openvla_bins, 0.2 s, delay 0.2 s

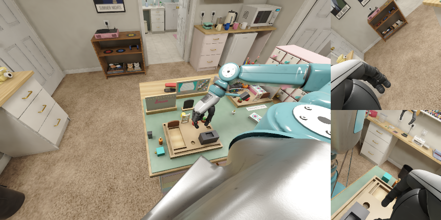R 156 63 515, 8 83 55, -95 22 -21, 15, tips 15 26 124, 15 68 125, 6 44 74. L -459 243 233, 0 67 74, 37 68 -63, 60, tips 15 -9 125, 24 -84 125, 7 -84 125. Base. Head -42 47. Camera 532, 0 -68 -73

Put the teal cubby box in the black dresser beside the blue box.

115 131 123 128 109 107 62 128 128 128 128 128 128 128 128 128 128 128 128 128 128 128 158 128 128 128 128 128 128 128 128 128 128 128 128 128 128
